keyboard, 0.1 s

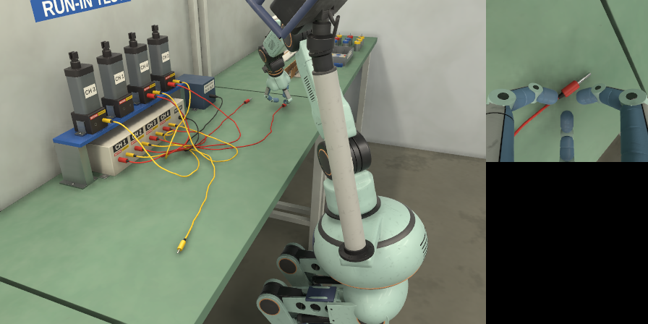R 148 599 1624, 22 90 37, 98 -21 -6, 27, tips 0 -22 133, 19 11 133, -19 11 133. Base. Camera 631, -1 48 88, 100 3 0

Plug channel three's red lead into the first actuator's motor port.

> d1 f8 w1
